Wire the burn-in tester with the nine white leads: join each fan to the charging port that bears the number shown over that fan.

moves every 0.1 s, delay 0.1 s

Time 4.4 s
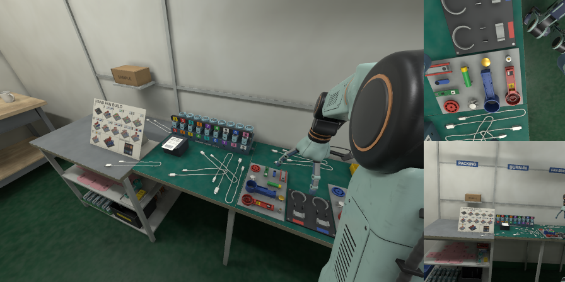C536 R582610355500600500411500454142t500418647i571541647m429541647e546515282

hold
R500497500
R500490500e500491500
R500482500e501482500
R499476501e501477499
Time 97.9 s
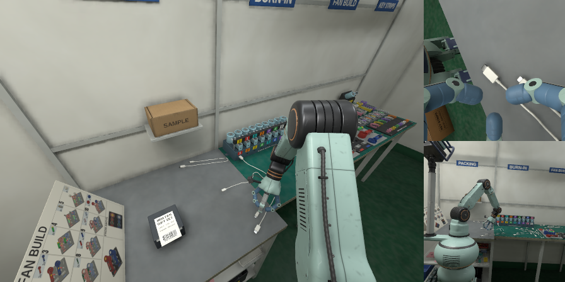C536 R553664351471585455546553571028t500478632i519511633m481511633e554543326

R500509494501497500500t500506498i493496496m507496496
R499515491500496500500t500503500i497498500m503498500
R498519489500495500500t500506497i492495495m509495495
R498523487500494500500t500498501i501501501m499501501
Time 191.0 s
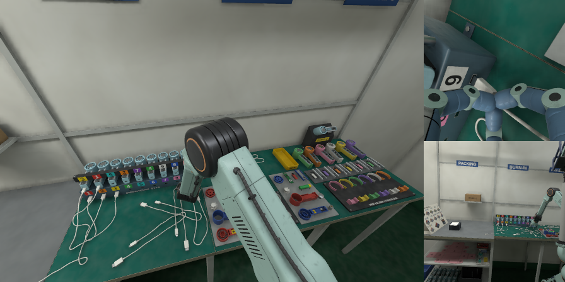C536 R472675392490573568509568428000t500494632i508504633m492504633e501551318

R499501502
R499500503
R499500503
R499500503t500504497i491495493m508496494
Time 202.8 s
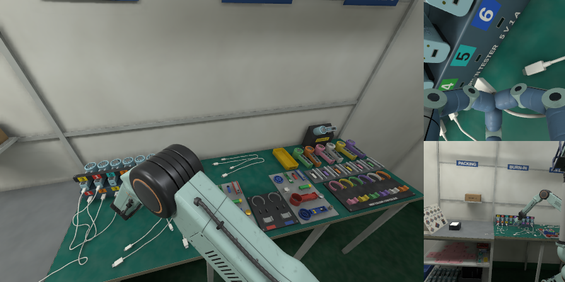C536 R414670371477573565518568429000t500493631i508504633m492504632e479558302

R500513514501507501500t500503498i493497495m507497495
R499510513501503501500
R499505508
R499502503
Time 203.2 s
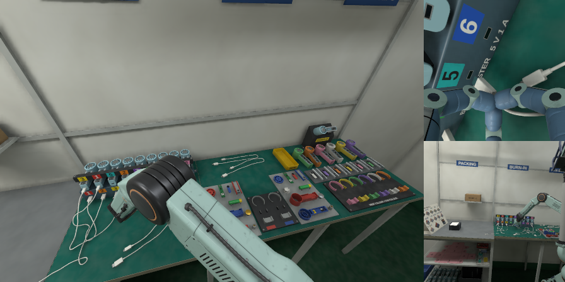C536 R414675377485571568508570429000t500493631i508504633m492504633e476566304

hold
R500500500
hold
hold
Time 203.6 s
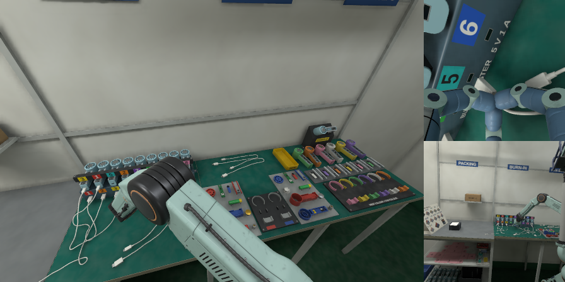C536 R414676377485571569508570429000t500493631i508504633m492504633e475567305

R499500501501501500500
R497499501502503501500
R497499501502503502500
R498500501502502501500
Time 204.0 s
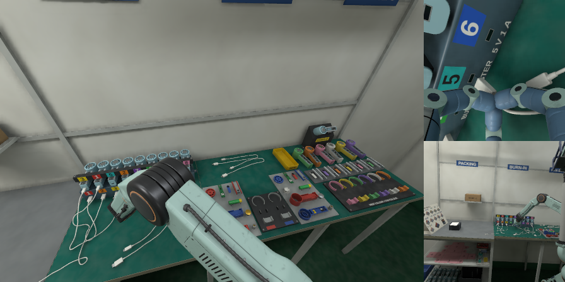C536 R414676378486570570506571430000t500493631i508504633m492504633e475568304

hold
hold
hold
R499501501500502500500
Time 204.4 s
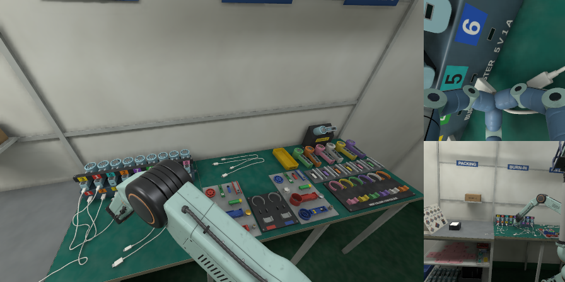C536 R413676378486569571504572431000t500493631i508504633m492504633e474569304

R498501502499503501500
R498502502
R499502503
R499501503
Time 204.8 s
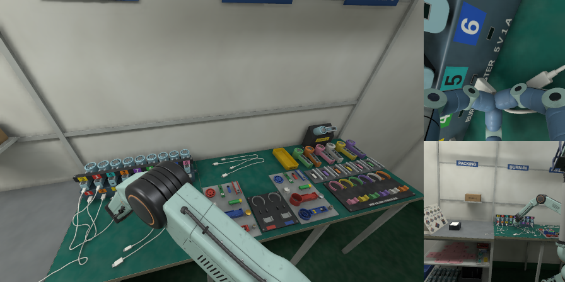C536 R413676379488569571502572430000t500493631i508504633m492504633e474570304

R499499503
R499499503t500504498i492496494m508496495
R500500504t500505497i491495493m509496493
R500500504i490495493m509495493
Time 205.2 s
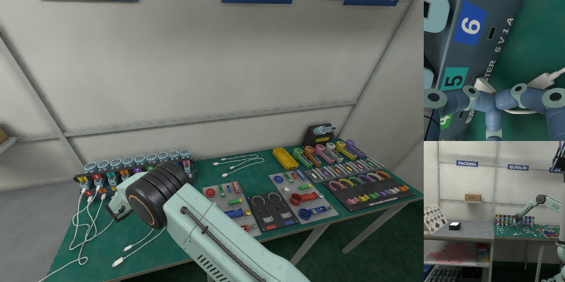C536 R412676379487569571502572430000t500494631i508504633m492504633e474570305

R500500505
hold
hold
hold
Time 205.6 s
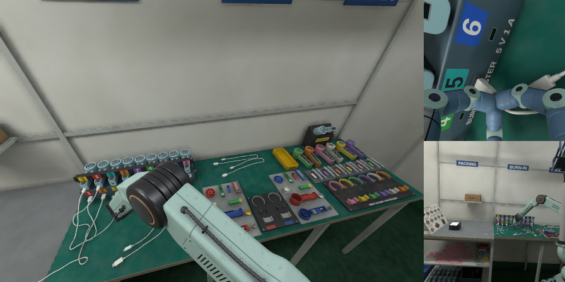C536 R412676380487569571502572430000t500494631i508505633m492505633e474571305

R499500505t500507495i486492489m513492489
R499500507t500508494i485491488m514492488
R499500508
R499499509m514491488
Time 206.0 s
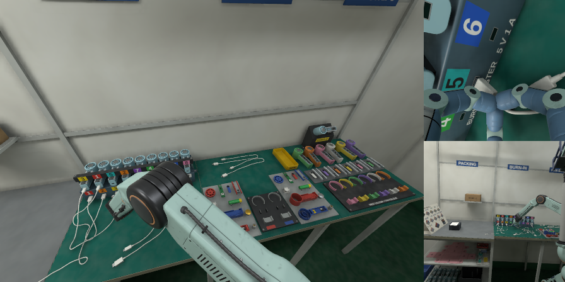C536 R412676381487569571502572430000t500495631i508505633m492505633e474571305

R498500510
R498501509
R498500511
R498501512
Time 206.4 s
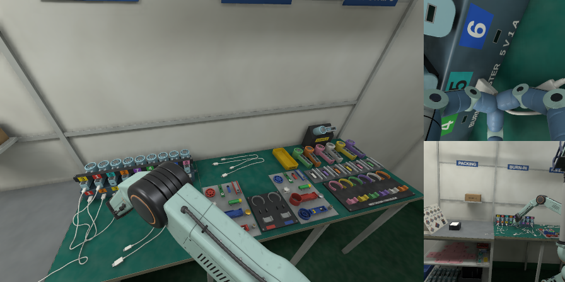C536 R412676382487569571502572430000t500495630i508506632m492506632e473572306

hold
R497501510
R497501507
R498501505501500500500
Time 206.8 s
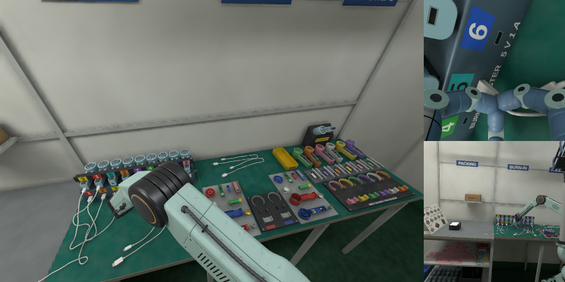C536 R412676383488569571502572430000t500496630i508507632m492507632e473572307

R499502502
R499502500
R500501499
R500501499
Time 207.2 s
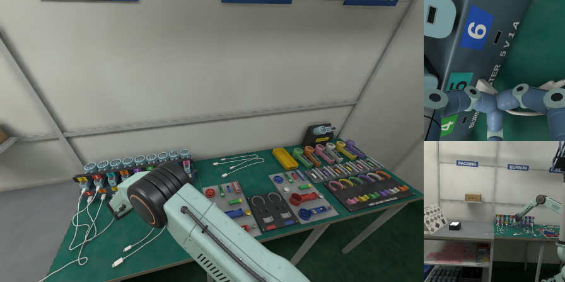C536 R412676381488569571502572431000t500495631i508505633m492505632e474571305

hold
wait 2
R499500500501500500500t500507495i486492489m512493490
R499500500502500500500t500500498i494497494m505497494
R500500499504501500500t500492501i503502499m497502499
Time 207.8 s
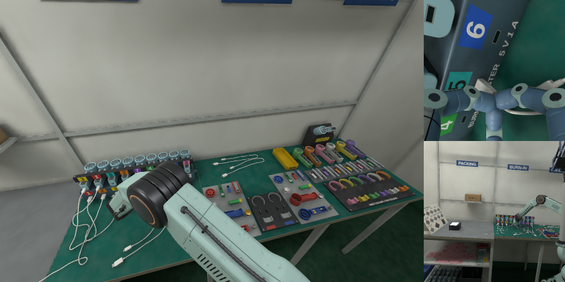C536 R412676381488568572502573431000t500494631i508504633m492504633e473571305

R500500499506501501500t500490502i506504500m494504500
R500500498508500501500i507505500m493505501
R500500497509500501500t500494501i508506501m494504501
R500499496508501501500t500493500i508505500m493504500
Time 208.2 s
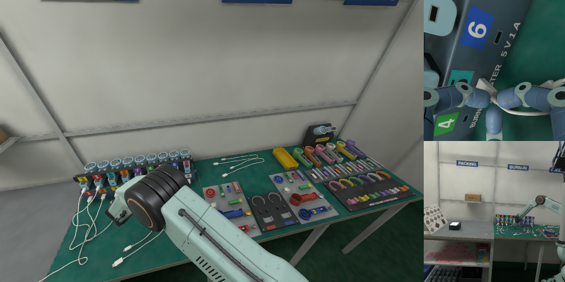C536 R412676381488562577501578437012t500485632i512507632m488507632e472573304

R501499494507501501500t500494500i505503500
R502498492505500501500m496502500
R502496491503500500500
R502494490502500500500
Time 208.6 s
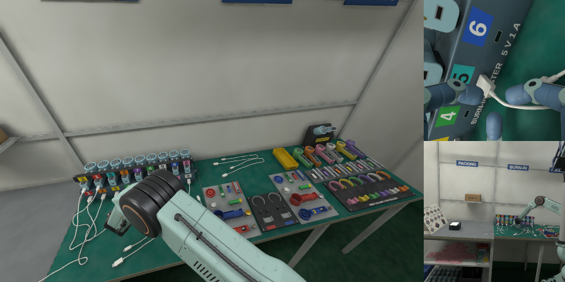C536 R413675379487554583500584446027t500479633i519511632m482511632e471574302

R502493490
hold
hold
hold
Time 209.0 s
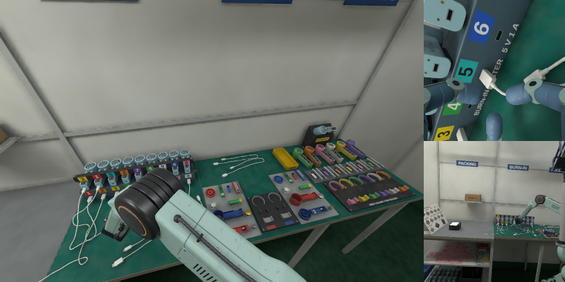C536 R413673375487552584500585447028t500478633i519511632m481511632e470571300

R500500500
R500499499
R501493495499502502500
R503487492497504504500
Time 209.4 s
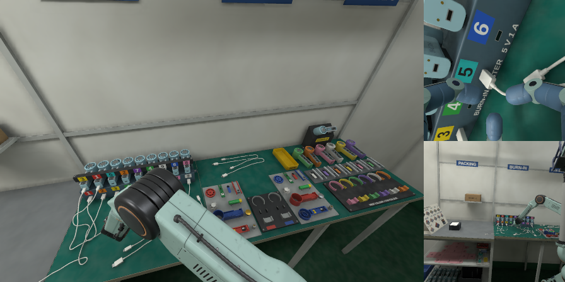C536 R414672375487553584499585447028t500478633i519511632m481511632e471571300

R506485492495508509500
R508488494492513514500
R509491497489518519500
R509494500488521523500
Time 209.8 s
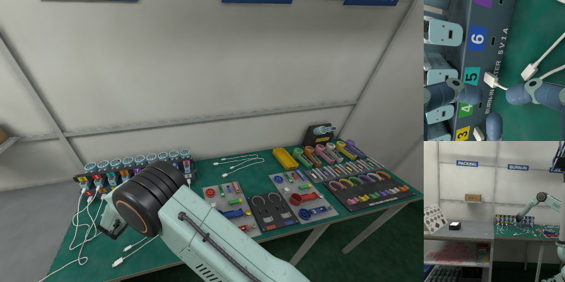C536 R416667371491558581477578441028t500478633i519511632m481511632e473564298

R509497501487524524500
R508499501486525525500
R506500502487526525500
R505500502487526525500
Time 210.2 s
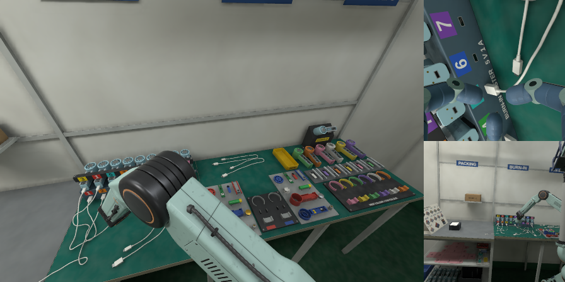C536 R420666371495570571431549446028t500478633i519511632m481511632e477559299

R504500502488526525500
R503499502488526524500
R502499502488527524500
R502499502488528523500
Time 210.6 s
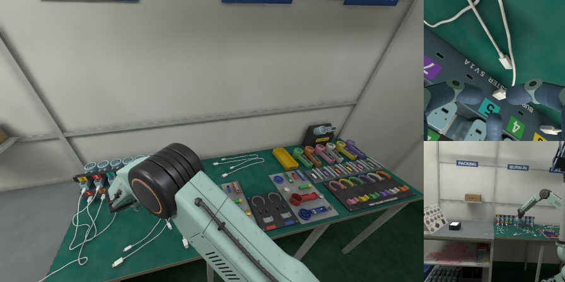C536 R421666372493580560404510476028t500478633i519511632m481511632e480556302

R502500502488528523500
R502499502488528522500
R503499501487529521500
R503499500487529521500
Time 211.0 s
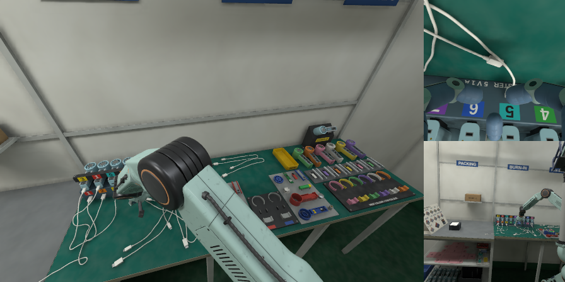C536 R422666372488586549405475520028t500478633i519511632m481511632e484554304

R504500501487530520500
R505500500487530519500
R506499500487531518500
R506499499486531517500
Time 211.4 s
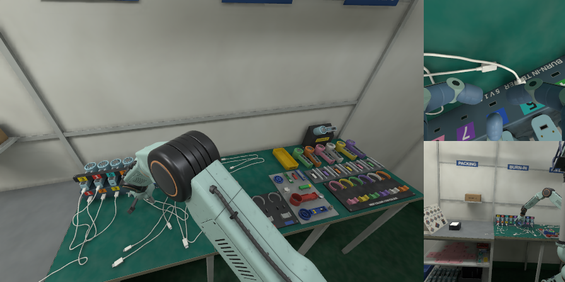C536 R424666372482590539435459564028t500478633i519511632m481511632e487552307

R507500499486532516500
R507500498486531515500
R507499498486532515500
R507498498486532515500
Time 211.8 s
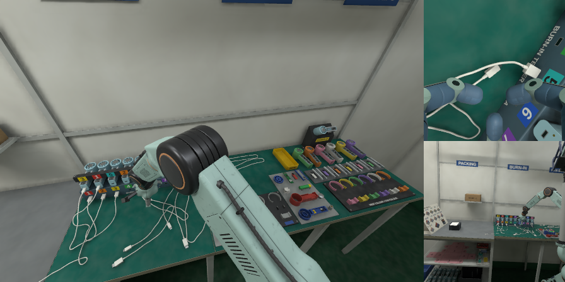C536 R426665372476592530484466593028t500478633i519511632m481511632e491551309

R507498498486532514500
R507498498485533513500
R506498498485533513500
R506497498486533513500
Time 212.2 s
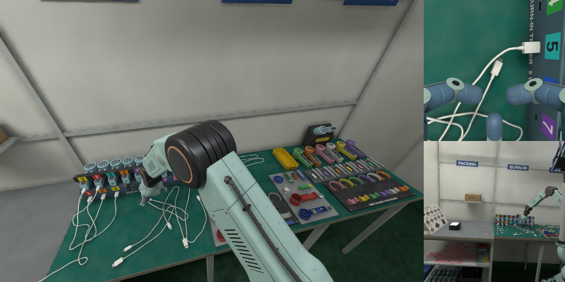C536 R429664371470592523537489592028t500478633i519511632m481511632e494548310

R506496499486533512500
R506496500485533512500
R506496500485532512500
R505496501485533512500
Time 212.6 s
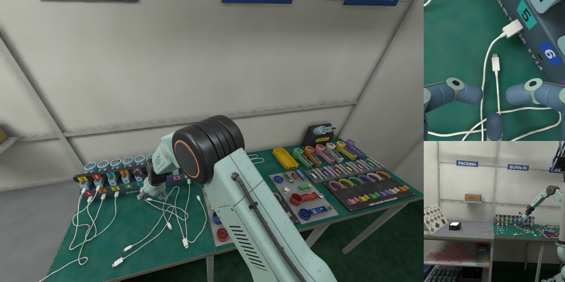C536 R432663370464591520577517562028t500478633i519511632m481511632e498546311

R504496502484533512500
R505497502484533511500
R505498503485532511500
R504499503485531511500
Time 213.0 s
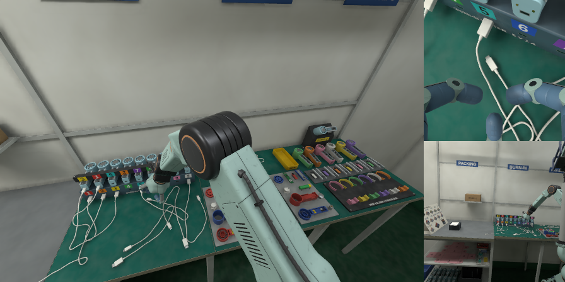C536 R434661371458589519591541512028t500478633i519511632m481511632e501544312

R502501504487527509500
R500503505490521507500
R498507504493515505500
R497509503496509503500
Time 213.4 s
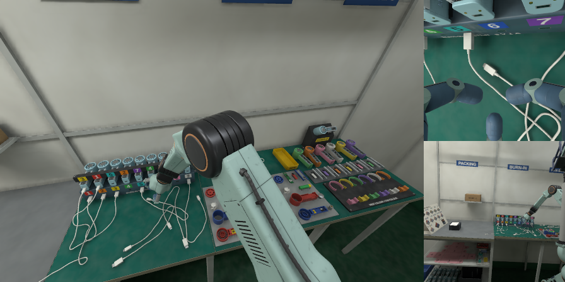C536 R434662373454586521581550470028t500478633i519511632m481511632e502544313

R498506502498504501500
hold
hold
hold
R497504500500501500500t500503499i497498499m503498499
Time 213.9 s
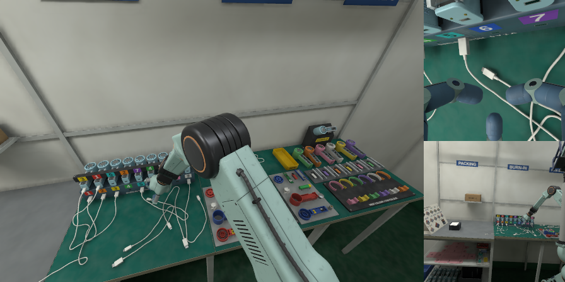C536 R434664374454586521578551464028t500478633i519511632m481511632e501546314

R494509501500502500500t500510495i488493493m512493493
R490515501500503501500t500504498i496498498m504497498
R488519502500505501500t500510495i487493492m513493492
R486523503501506500500t500500501i499499501m501499501
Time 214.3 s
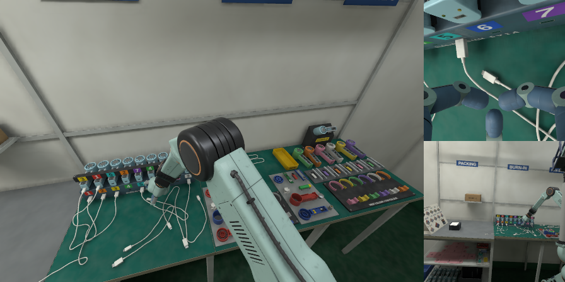C536 R431669374454586523577551461013t500484630i512507629m488507629e499549315

R486525503501505500500t500506498i492495496m508495496
R488523503500504500500t500494504i508504506m492504506
R492519503
R496514502
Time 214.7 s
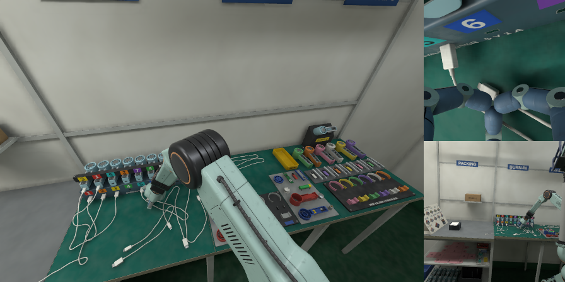C536 R426679375456586526574551456008t500486630i510505629m490505629e493558317

R498509501
R499504500m498502502
Ri501501501
Ri501502501m498503502
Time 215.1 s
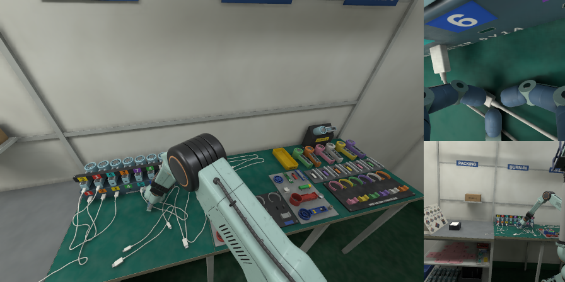C536 R425682376456586526574551456018t500482632i515508632m486507632e491561318

hold
Ri502502502m497504502
R499502500500500501500i502503502
R499501500t500505500i497500501m503500501
Ri497499501
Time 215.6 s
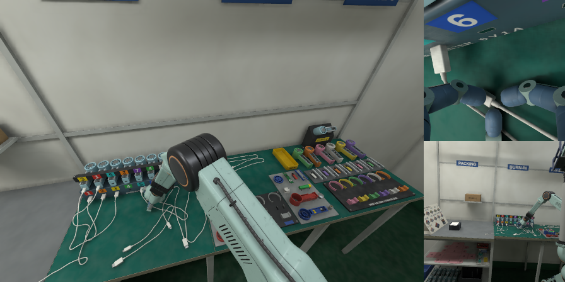C536 R425682376456586527573552456018t500482632i515508632m485507632e491561318

R499501500t500505500i496499501m504499501
Rt500504500i495498500m505498500
Rt500504500i495498500m505498500
R498501501500500500500t500504500i495498499m505498499
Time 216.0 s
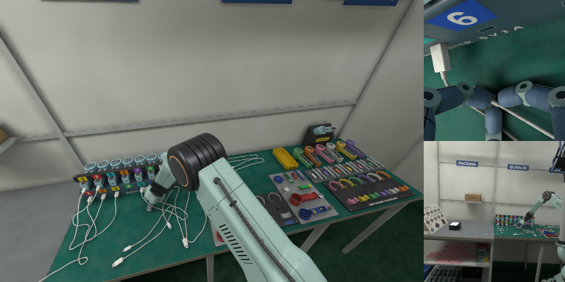C536 R425682376456586526573552456009t500488632i511506633m488506633e491561318

Rt500504500i495498499m506498499
Rt500504500i495498500m505498499
Rt500501499i497498498m504498498
Rt500504497i493496494m508496494
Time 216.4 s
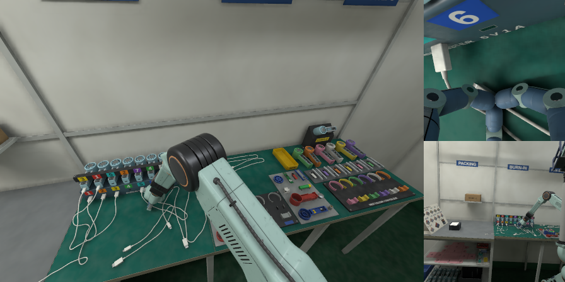C536 R425682376456586526573552456003t500492633i508505634m490505634e491561318

Ri493496494
R500500501t500504498m508496495
R500499501t500504498i492496495
Ri492496494m509495494
